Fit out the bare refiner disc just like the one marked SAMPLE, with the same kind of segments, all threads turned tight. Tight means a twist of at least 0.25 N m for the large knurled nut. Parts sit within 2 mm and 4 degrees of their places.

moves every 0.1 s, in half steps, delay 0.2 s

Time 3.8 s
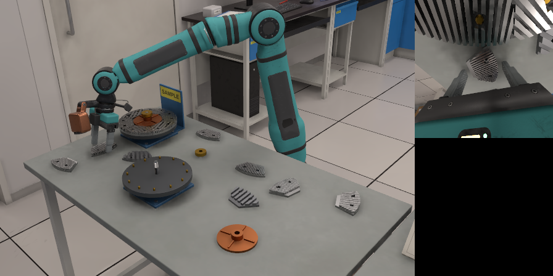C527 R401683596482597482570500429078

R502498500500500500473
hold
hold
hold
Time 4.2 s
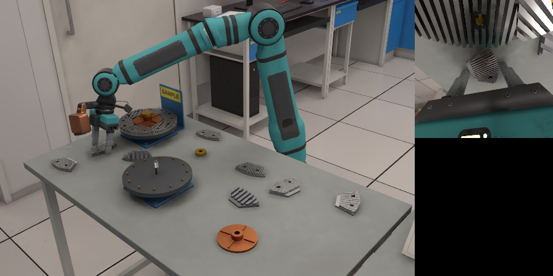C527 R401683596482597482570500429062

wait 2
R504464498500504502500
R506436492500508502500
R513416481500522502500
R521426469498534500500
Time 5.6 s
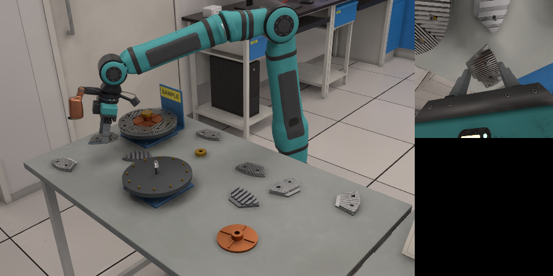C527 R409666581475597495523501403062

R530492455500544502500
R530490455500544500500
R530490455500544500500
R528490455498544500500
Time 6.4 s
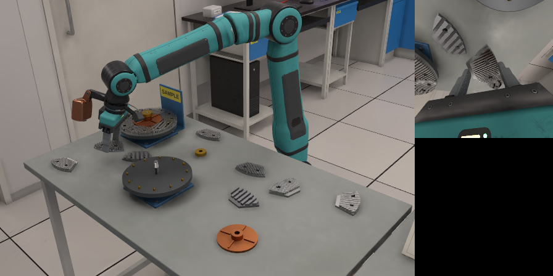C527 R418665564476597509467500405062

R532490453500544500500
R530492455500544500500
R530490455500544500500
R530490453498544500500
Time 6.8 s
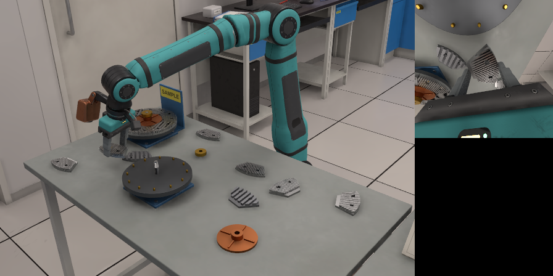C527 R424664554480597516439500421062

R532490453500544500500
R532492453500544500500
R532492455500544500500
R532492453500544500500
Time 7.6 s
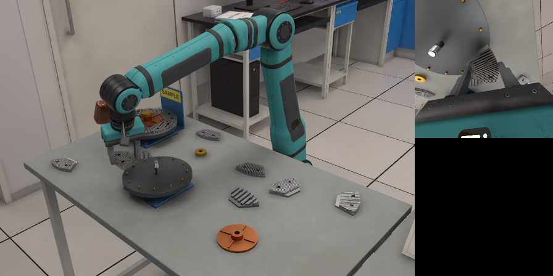C527 R434663537490597524407500463062

R523512465500510500500
R513504484500504500500
hold
hold
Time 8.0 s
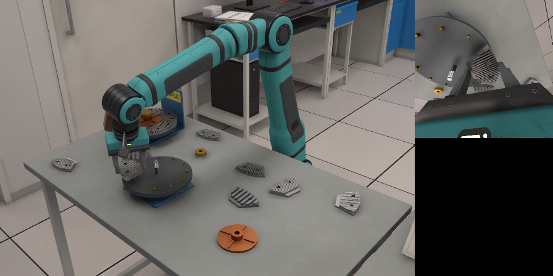C527 R438665530493597525404500472062

hold
R502506498
R502514498
R502518498
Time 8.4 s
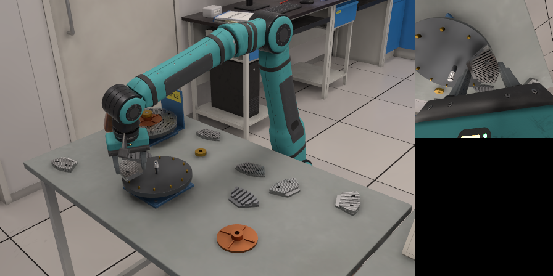C527 R438666530493597524404500472062

R502514500
R502512502
R502512502
R502508500
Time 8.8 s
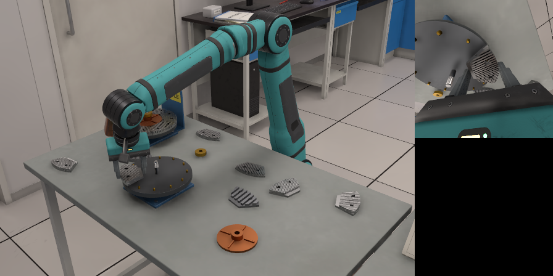C527 R438669530493597524404500472062

hold
hold
hold
R502498500500500500510
hold
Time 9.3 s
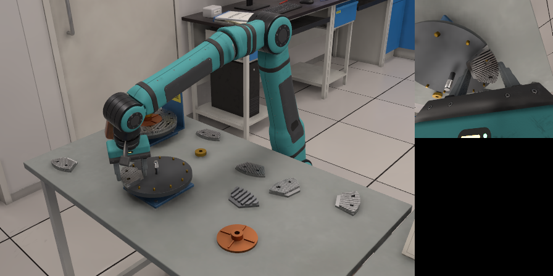C527 R438671530493597524404500472062

hold
R502498502
R500482502
R500456504502500502500
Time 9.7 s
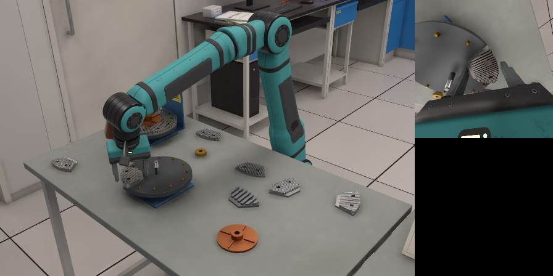C527 R438671530493597524404500472072

R485432513506494502506
R463426531514486505500
R438442546522478509500
R422470557528474511500
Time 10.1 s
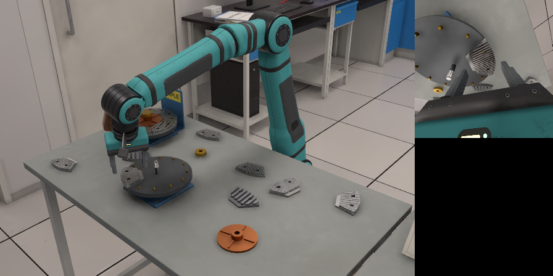C527 R435661532491596527405500469078

R417494561529472513500
R415506561527472515500
R415510561527470517500
R415512561527470517500
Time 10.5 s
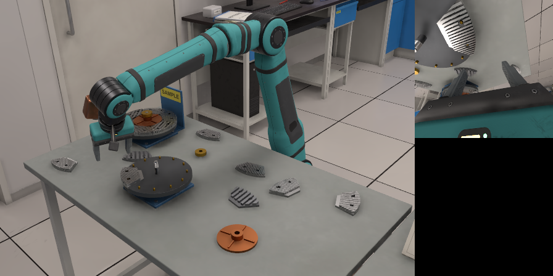C527 R419659544477588542412500452078

R414514559527470519500
R414514559525470519500
R414512557523470521500
R416512557523470523500
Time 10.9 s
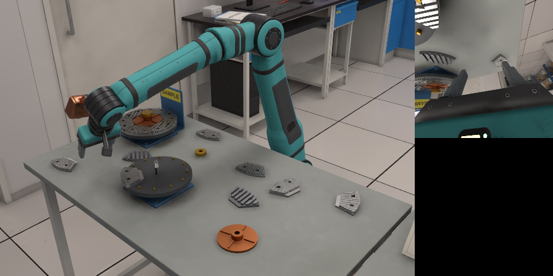C527 R403661554460577549423500436078

R414514555521470523500
R412516554521470523500
R418520553515476521500
R434528543511484514500
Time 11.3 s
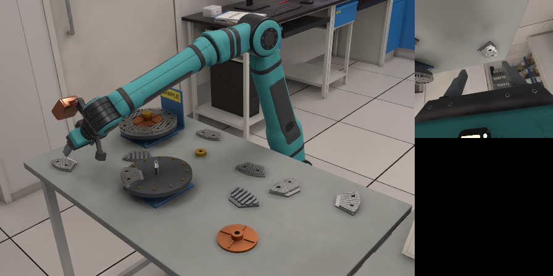C527 R387664565441564550436501423078

R457524530506490510500
R479516515
R496504506500498502500
hold
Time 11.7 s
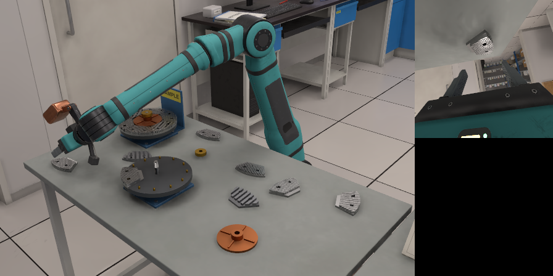C527 R379668570435559549440500420078

hold
hold
R490520508
R479542515
R477562517
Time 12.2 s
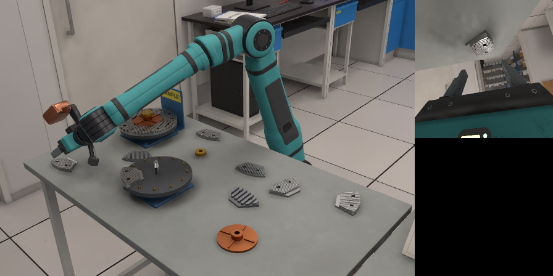C527 R379669570435559548440500420078

R484560511
R494544508
R498528504
hold
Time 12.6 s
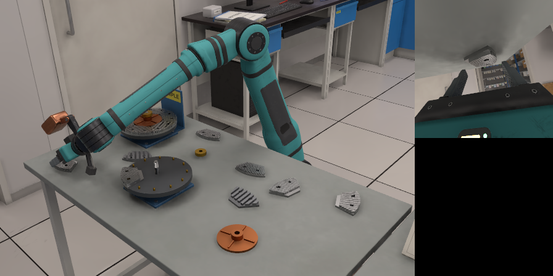C527 R375680572435559549440500420078

R504502500500502500500
hold
R502498500500500500473
hold
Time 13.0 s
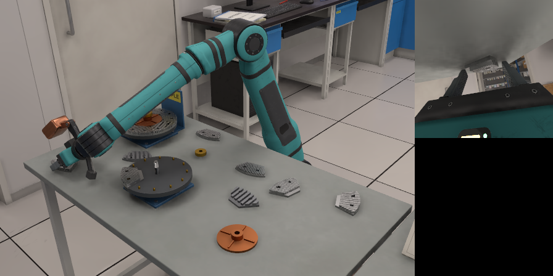C527 R375682572436559549440500420078

hold
hold
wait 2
R506464498
R512434494
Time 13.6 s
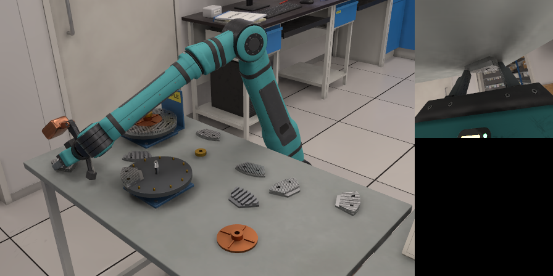C527 R375682572436559549440500420062

R533408477500496502500
R558410460500492502500
R582430441500486502500
R595452430500484500500
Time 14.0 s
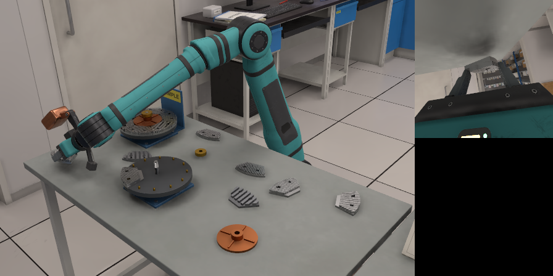C527 R379670569434559547442500419062

R601470426500484500500
R603478424500484500500
R605482426500484500500
R605480424500484500500
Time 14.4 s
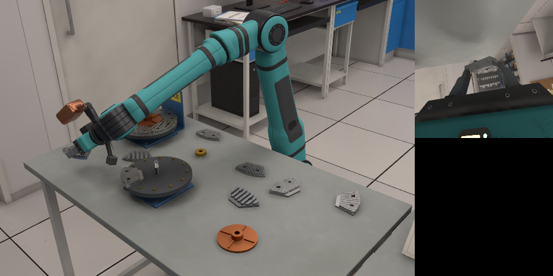C527 R397663556430559541450500413062

R603482424500484500500
R603482424500482500500
R605482424500482500500
R605482424498482500500
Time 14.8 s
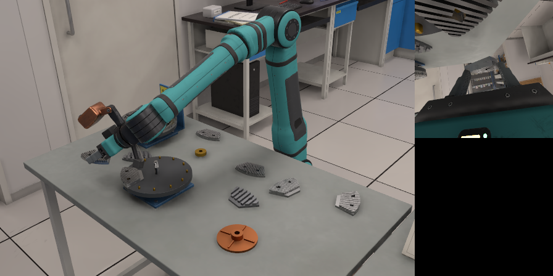C527 R415660542426558533459500409062

R605482422498484500500
R603484424500484500500
R605492424500484500500
R601506428500486500500
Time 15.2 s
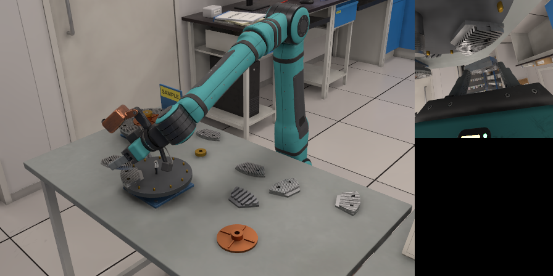C527 R436657526422558524470500404062

R578526443
R549544464
R523538483500498498500
hold
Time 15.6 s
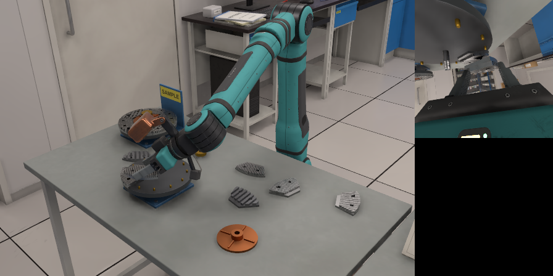C527 R448661517421558520475500403062

hold
hold
hold
hold
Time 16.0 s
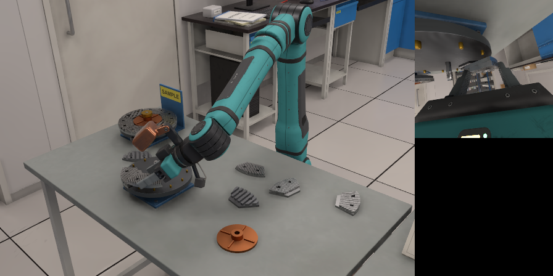C527 R449664516422559520476500403062

hold
R500496502
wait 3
R502508504
R502516506
R502518508
R504512508
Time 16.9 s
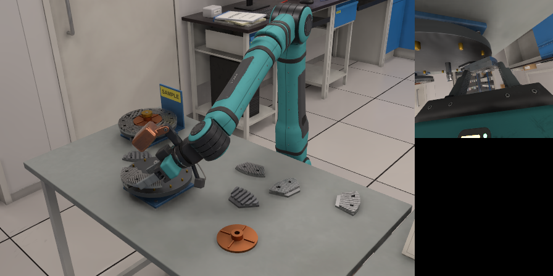C527 R449666516422559520476500403062

R504512506
R502514504
R500512502
hold
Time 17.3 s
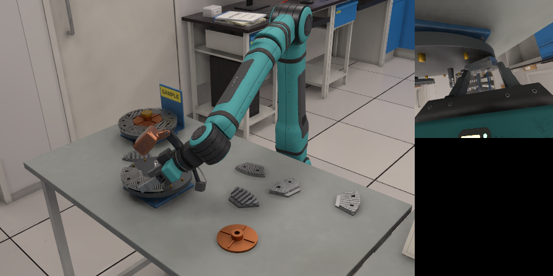C527 R450669517422559520476500403062

hold
R500500502500500500510
hold
hold
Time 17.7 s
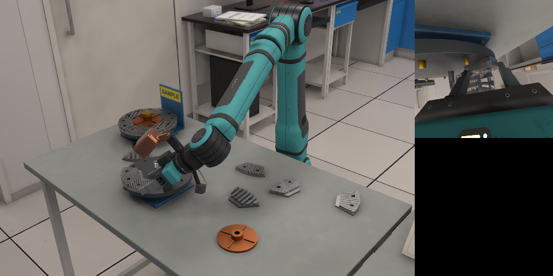C527 R450670517422559520476500403072

hold
R502494502
R502470502
R510442502498498502506
R536422505498494502500
R566426509500486500500
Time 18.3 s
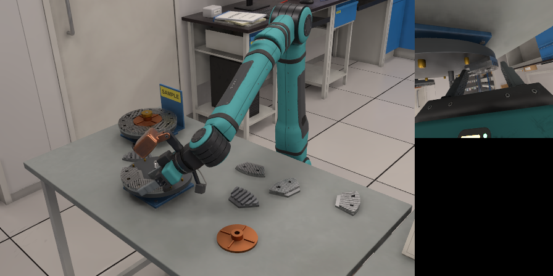C527 R450668517422559520476501403073

R594450512500478498500
R610478514500472498500
R618500515500470498500
R619510515500468498500
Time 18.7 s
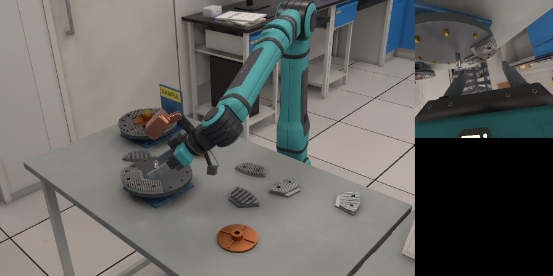C527 R462656518420559512485500401078

R619514515500468498500
R619514515498468498500
R621514515500468498500
R621514515500468498500
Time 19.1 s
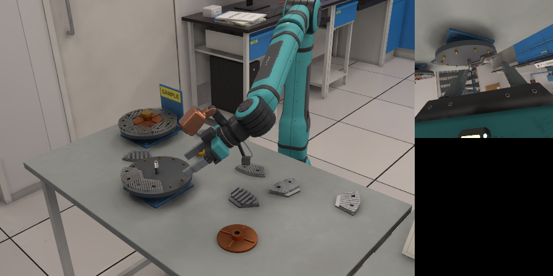C527 R484658521420559496505501400078

R621512515500468498500
R621512515500468496500
R621514515500468496500
R621514515500468496500
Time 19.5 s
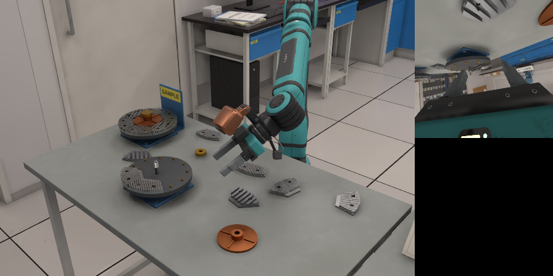C527 R506660523422560480525501403078

R623514515500468496500
R623514515500468496500
R623516515500470498500
R619518515500474498500
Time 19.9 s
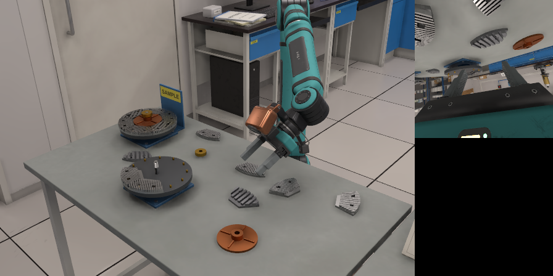C527 R528663525428561466544501410078

R602524514500482498500
R576526511
R544520506
hold
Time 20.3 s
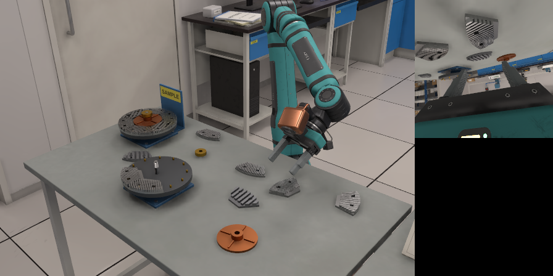C527 R549667528434561455557500417078

R506502500
hold
hold
R490522494
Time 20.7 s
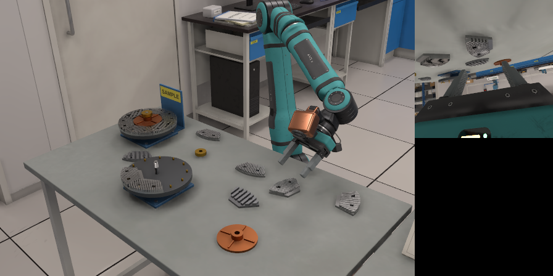C527 R552669528435561455557500417078

R481546487500498500500
R477564485
R482560489
R492544494500500500500
R498530498
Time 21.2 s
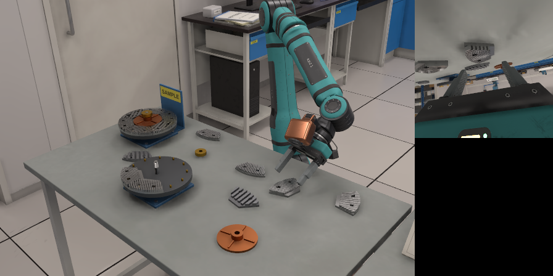C527 R548677526435561455557500418078

hold
hold
hold
R502498502500500500473
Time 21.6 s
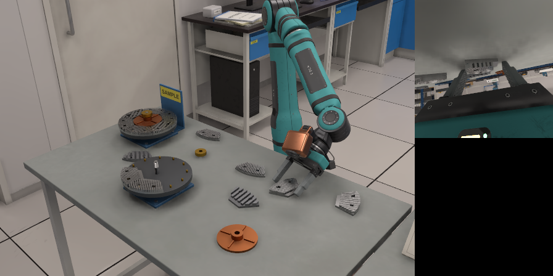C527 R548682525435561455557500418078

hold
hold
R500498502
hold
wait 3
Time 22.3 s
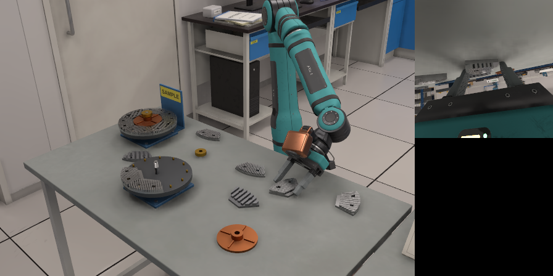C527 R548682525435562455557500418062

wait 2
R498470502
R492440504500504500500
R467416513500510500500
R439416522500518500500
R409434528500526502500
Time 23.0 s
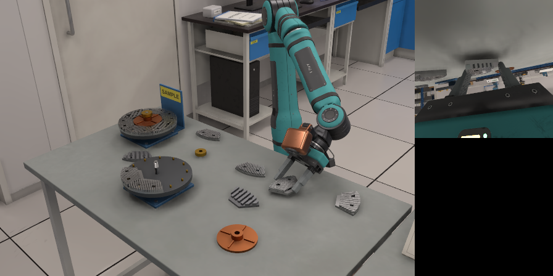C527 R546676526435562456556500417062

R393456532498532502500
R384474535500536502500
R382482537500536502500
R380486537500536502500
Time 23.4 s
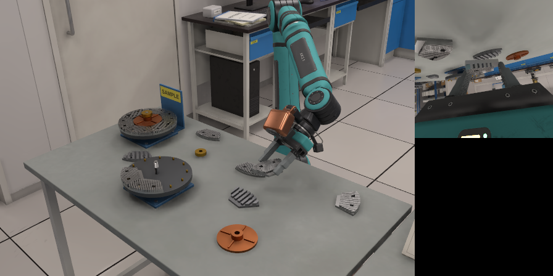C527 R530666530429562467542500409062

R380490539500536504500
R380490539500538502500
R382488537500538502500
R382488537500536502500
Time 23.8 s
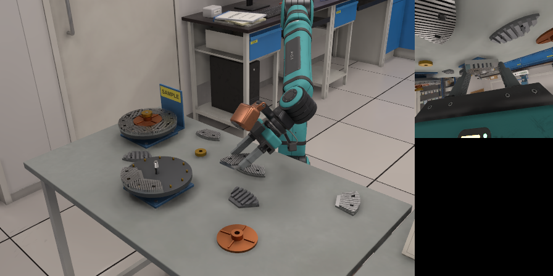C527 R508664537423562484521500402062

R382488537500536504500
R382488539500536502500
R382488537500536502500
R384490537502534502500
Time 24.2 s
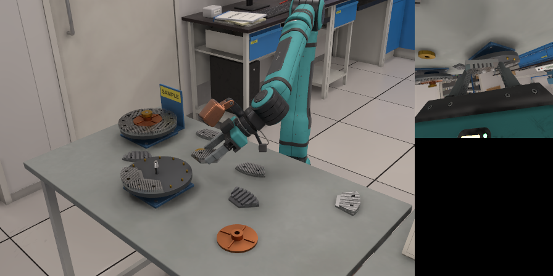C527 R487663544422562501498500400062

R388494536502528502500
R407506528502520502500
R431516521
R461514512
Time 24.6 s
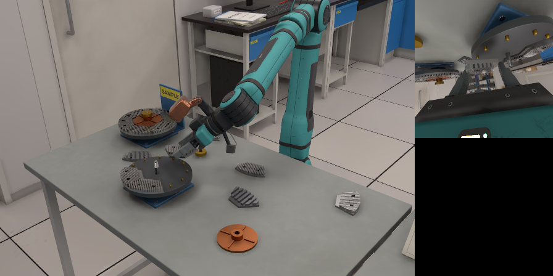C527 R466662551424562517478500402062

R486506505
hold
hold
hold
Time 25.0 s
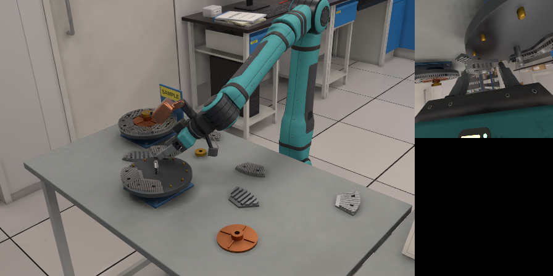C527 R459664553424562519476500403062

R502508500
R502518498
R502522498
R502516500
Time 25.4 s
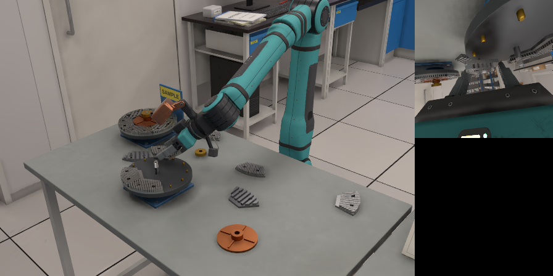C527 R459666553424562519476500403062

R502512500
R502510502
R502508500
hold
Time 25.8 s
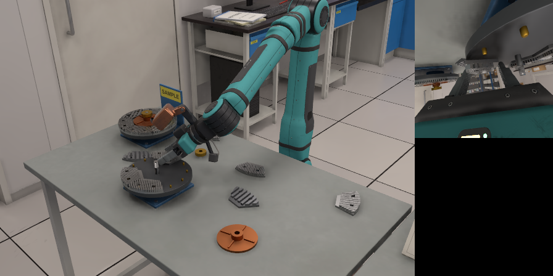C527 R459669552424562519476500403062

hold
hold
R500500502500500500510
hold
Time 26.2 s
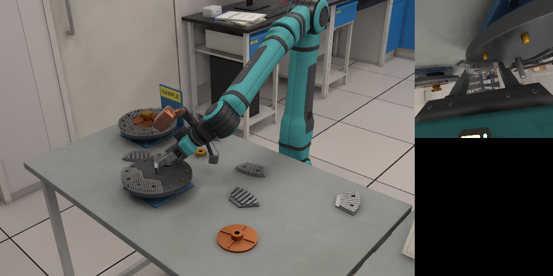C527 R459670552424561519476500403062

hold
hold
R502484502
R504456504500502500500
R513432521500504500506
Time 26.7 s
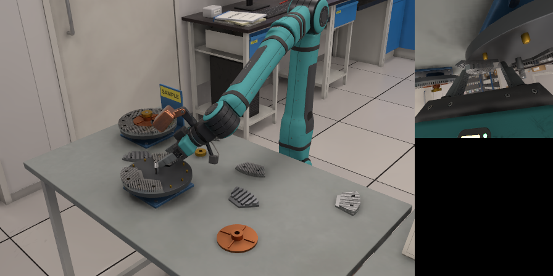C527 R459669552424561519476500403072

R528424549498510498500
R547442578498514496500
R558470598498518496500
R564498605498518496500
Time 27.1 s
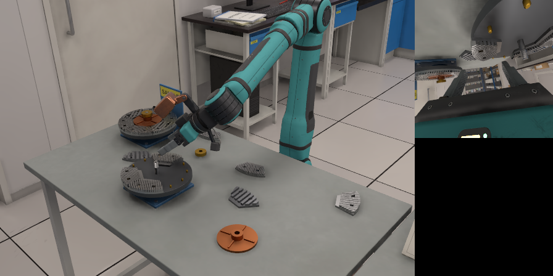C527 R463658559425563522471500404078

R564514609498520494500
R566518609498520494500
R566518609498520494500
R568520609498520494500
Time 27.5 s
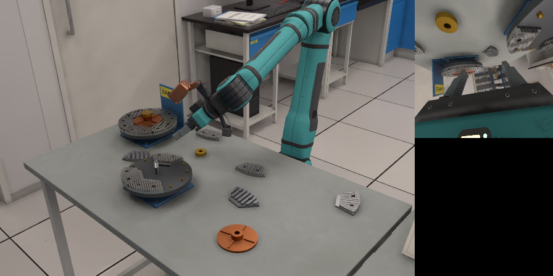C527 R475659578430565530460499408078

R566518609498520494500
R566520609498520494500
R566522607498518496500
R560526597498514496500
